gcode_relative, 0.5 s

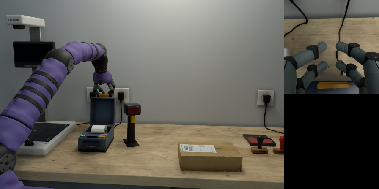R 209 718 1097, 0 50 -87, 100 0 0, 14, tips 19 -15 147, 18 15 146, -18 15 146, -18 -15 146. Camera 527 -691 1357, -9 98 -18, 100 9 0

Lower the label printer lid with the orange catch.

G91 G1 X0.4 Y-65.1 Z18.1 A-0.3 B0.1 C0.0 S14.2
